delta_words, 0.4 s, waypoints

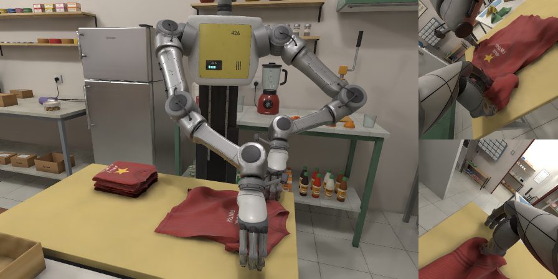R 117 447 499, -2 99 -14, -13 -14 -98, 47, tips 13 18 134, 25 81 136, 7 82 136, -11 82 131. L 220 448 808, 0 100 0, 27 0 96, 52, tips 13 -17 134, 25 -85 135, 6 -85 135, -11 -85 132. Base. Camera 472, 1 31 95, 100 -2 0

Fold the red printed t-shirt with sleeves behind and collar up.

R left 9 up 47 away 9 tipaway 2 ccw 1 close 1t500502500i500500500m500500500r500500500 L left 1 up 24 tipaway 0 open 1t500500500i500500500m500500500r500500500 B500500500
